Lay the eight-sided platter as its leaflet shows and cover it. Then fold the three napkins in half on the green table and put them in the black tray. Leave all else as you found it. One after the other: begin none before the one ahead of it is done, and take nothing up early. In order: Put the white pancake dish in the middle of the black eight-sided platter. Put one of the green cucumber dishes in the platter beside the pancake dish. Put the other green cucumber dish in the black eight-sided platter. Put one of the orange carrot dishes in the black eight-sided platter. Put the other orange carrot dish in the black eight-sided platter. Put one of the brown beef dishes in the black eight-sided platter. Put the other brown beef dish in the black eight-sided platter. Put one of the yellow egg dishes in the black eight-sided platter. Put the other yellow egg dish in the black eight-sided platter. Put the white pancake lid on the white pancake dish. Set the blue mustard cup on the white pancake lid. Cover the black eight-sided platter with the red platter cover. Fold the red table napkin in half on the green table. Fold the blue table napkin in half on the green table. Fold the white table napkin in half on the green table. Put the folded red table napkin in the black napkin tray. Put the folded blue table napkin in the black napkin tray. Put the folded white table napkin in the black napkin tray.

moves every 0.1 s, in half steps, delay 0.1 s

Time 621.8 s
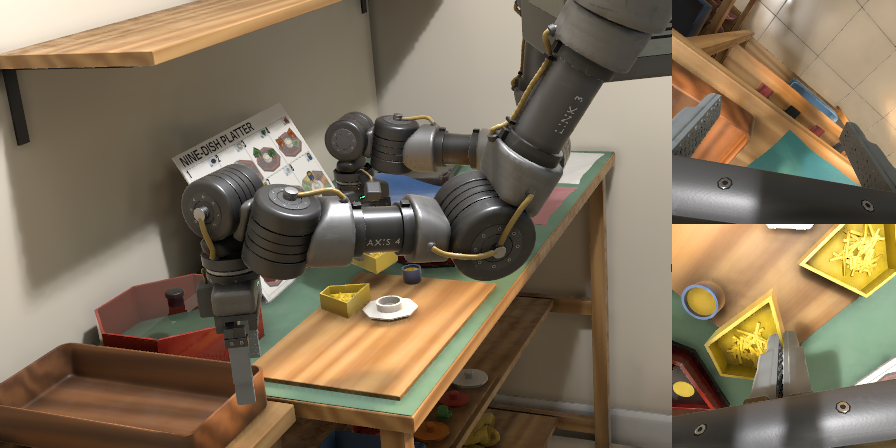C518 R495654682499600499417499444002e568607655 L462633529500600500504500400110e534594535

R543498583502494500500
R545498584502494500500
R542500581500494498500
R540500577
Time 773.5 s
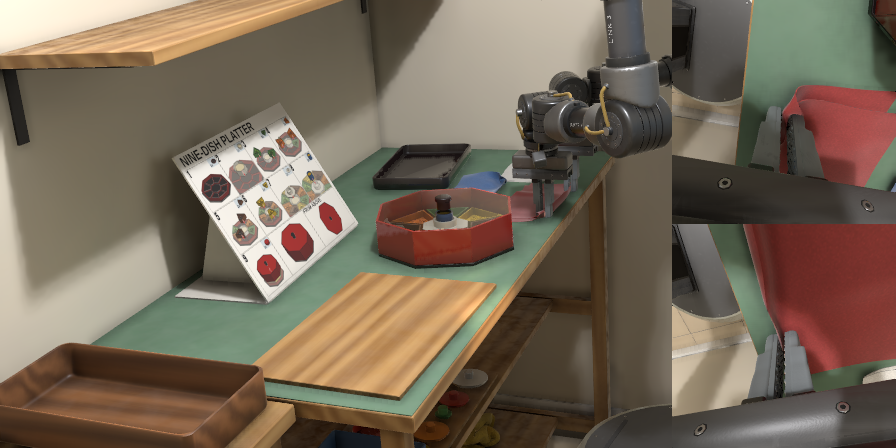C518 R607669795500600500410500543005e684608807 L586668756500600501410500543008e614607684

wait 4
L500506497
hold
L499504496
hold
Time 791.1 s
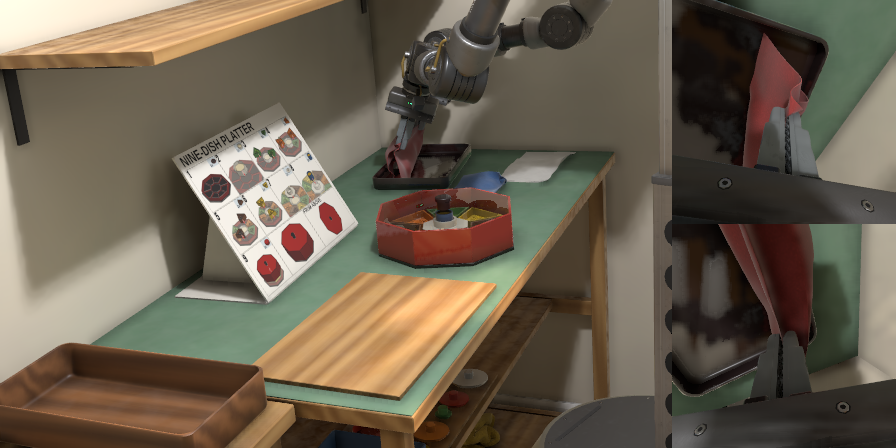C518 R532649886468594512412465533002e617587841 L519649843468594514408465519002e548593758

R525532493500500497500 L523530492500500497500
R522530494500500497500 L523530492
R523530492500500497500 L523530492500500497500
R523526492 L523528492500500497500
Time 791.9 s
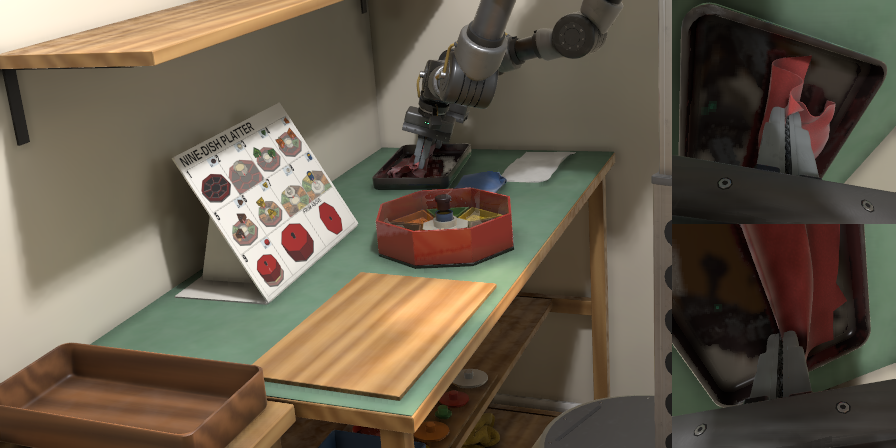C518 R541660883471595511411469533002e623592838 L528660840471595513407469519002e553595756

R525520493500500497500 L523520492
R523516492 L523518492498500499500
R522512494 L520514493
R518510496498500499500 L516510495
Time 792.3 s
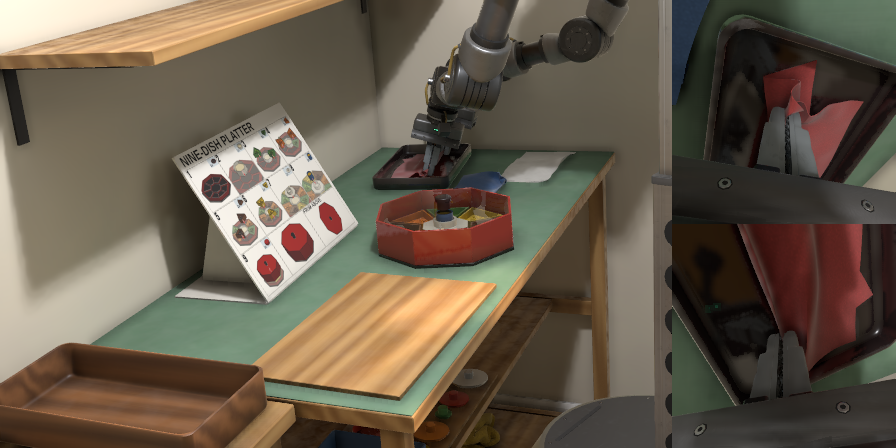C518 R546665881472595511411470533002e627594836 L533664838472595513407470520002e555597755

R511506498 L512506497
R507504498 L508506496500500497500
hold
hold
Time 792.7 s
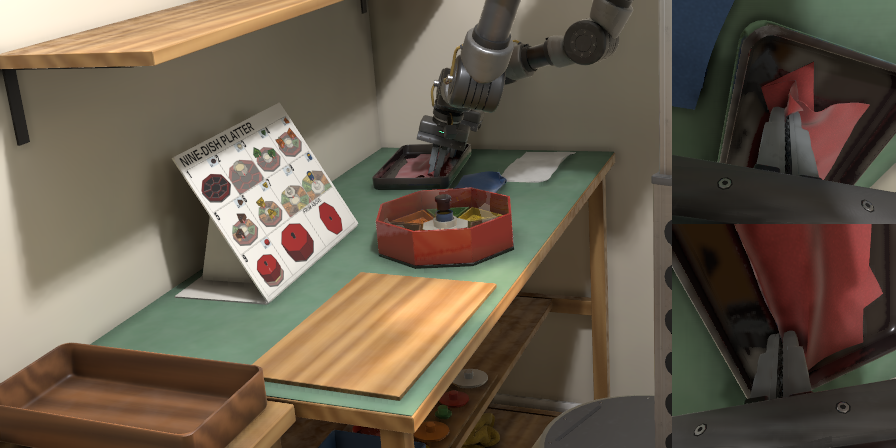C518 R549666881473596510410471534002e629596835 L536665838473595513407470519002e556597755

hold
R497496500 L500500497
R496490502500498500500 L498494499499502502500
R493480500502496501500 L494484498499504502500
R492472501502494501500 L490474500499506502500
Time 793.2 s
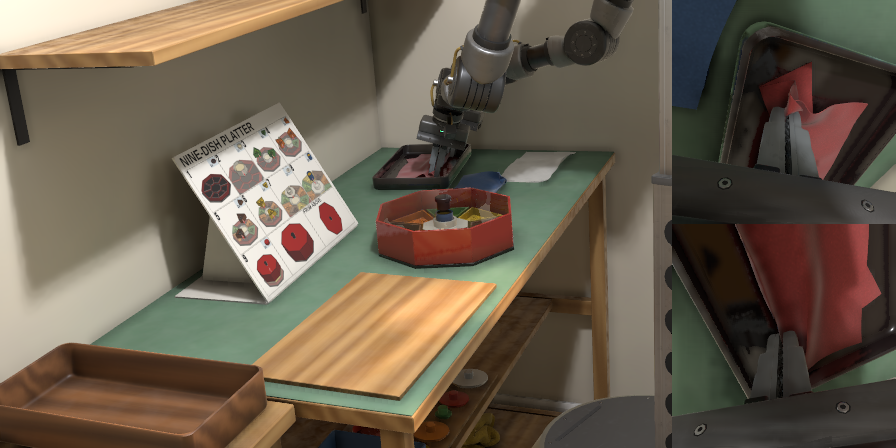C518 R549665881473596510410471533002e629596835 L536665838473595513407470520002e556597754

R487464500502494501500 L487466500500506500500
R483460503500494503500 L485460504500506503500
R480458503500494503500 L479458505500506503500
R475456507502496504500 L475454507502504504500
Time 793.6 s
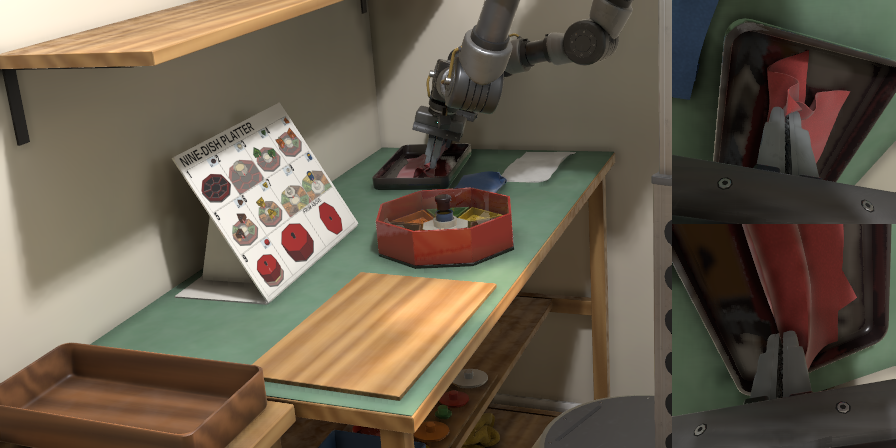C518 R547659881471595509409470529002e628595835 L534659838472595515408470524002e554597753

R471454509502498504500 L471454509502502504500
R467454511501500506500 L468454509501500506500
R467452511501500506500 L466454509501500506500
R466454509501500506500 L466454509501500506500
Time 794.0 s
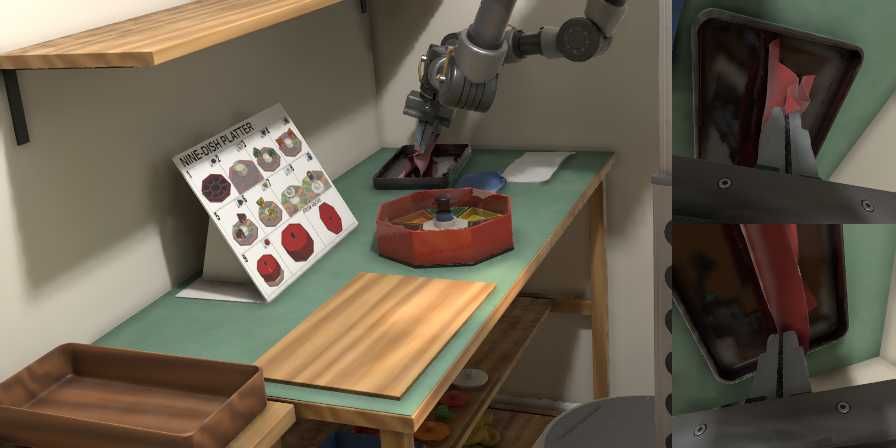C518 R541649883468594510410466527002e624593836 L528649839470594516409467525002e551596753

R464454511502500504500 L464454511501500506500
R464456511502500504500 L463454510501500506500
R462460511502500507500 L460460510502500507500
R459468512502500507500 L459468512
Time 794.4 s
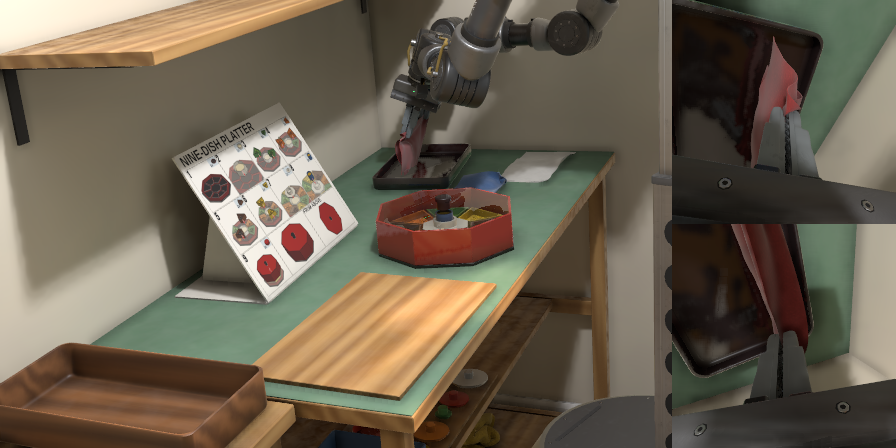C518 R534640885465593511411463527002e619590838 L521640842466593517411463525002e548594755

R452478514502500507500 L451478516501500506500
R445484517 L445486517501498506500
R441492519501500506500 L441494516502498507500
R441494519502500507500 L441496516502500507500
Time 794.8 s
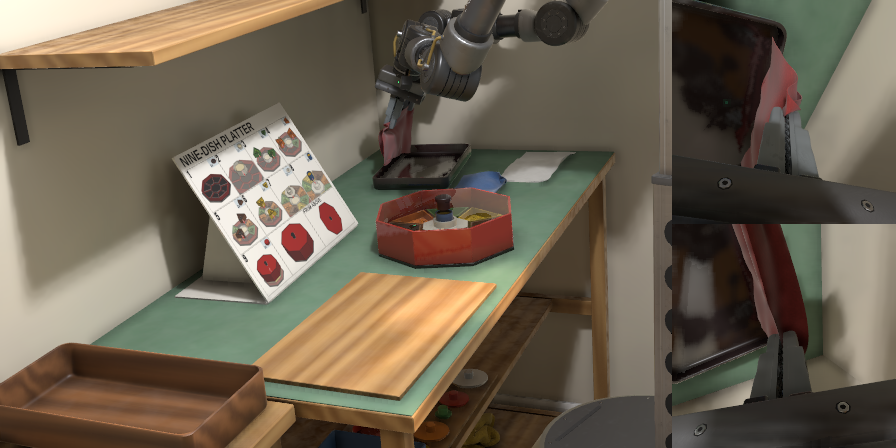C518 R524635887461591512413459527002e612583841 L511635844463591517412459525002e543590758

R445496517502500507500 L444496516502500507500
R452496514 L453496513
R467496511502500504500 L467496511500500503500
R480496507 L480496507500500503500
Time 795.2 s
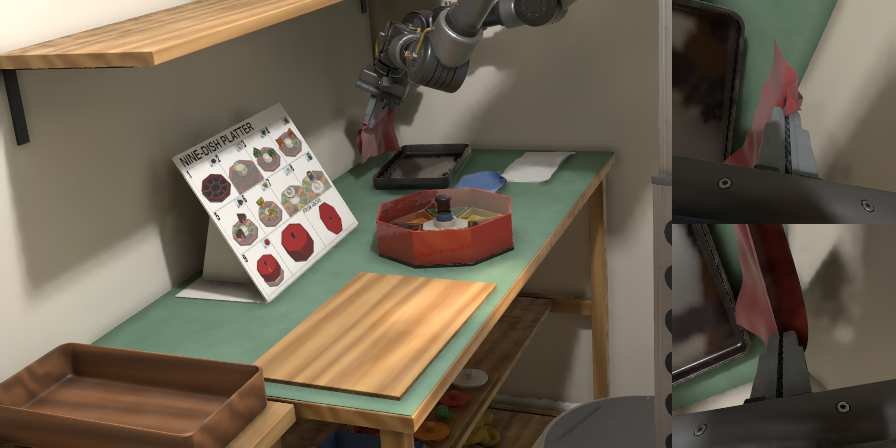C518 R513634891458590513414456526002e603572847 L500634848459589519413456524002e539586762

L492498501
R497498500
L500500500
L500500500
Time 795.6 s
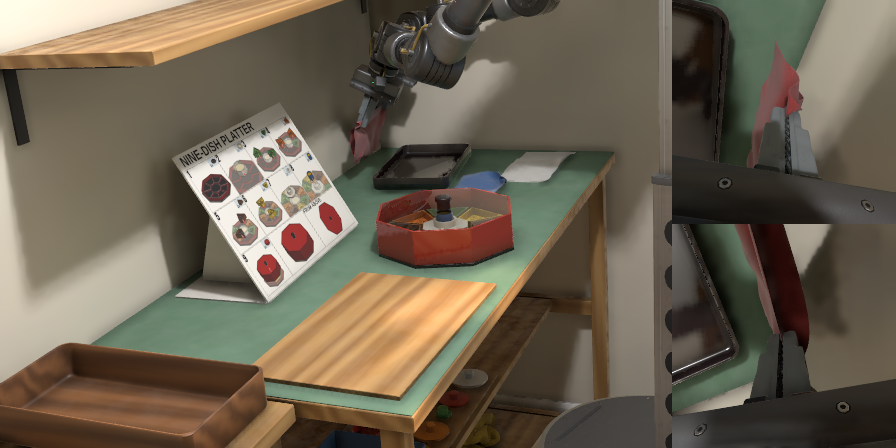C518 R510634892457589513415455526002e601568848 L497634849458589519414455524002e537585763

hold
hold
hold
hold
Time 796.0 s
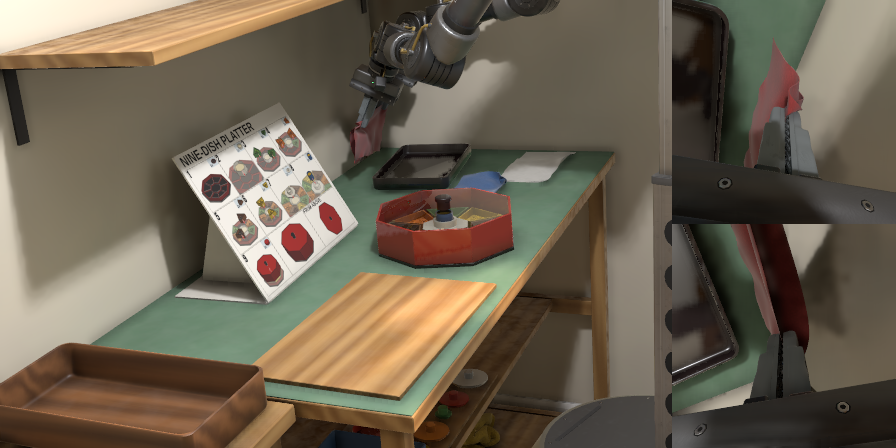C518 R510634892457589513415455526002e600568848 L497634849458589519414455524002e537585763

hold
hold
hold
hold
